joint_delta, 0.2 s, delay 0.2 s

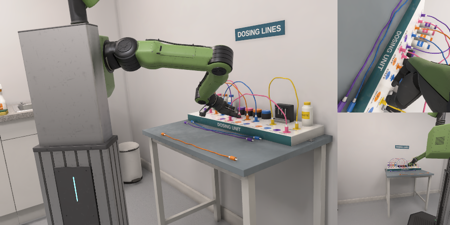R joints -36 83 113 -64 29, 383 -581 904, -4 -88 -47, 97 8 -23, 12, tips 15 28 124, 16 66 125, 6 43 74, -10 40 66. Torso joints 697. Base. Camera -989 -486 1220, 97 17 -19, 15 -98 -9

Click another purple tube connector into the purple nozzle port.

R334588427577610499t500500500i500500500m500500500r500500500 B500500500
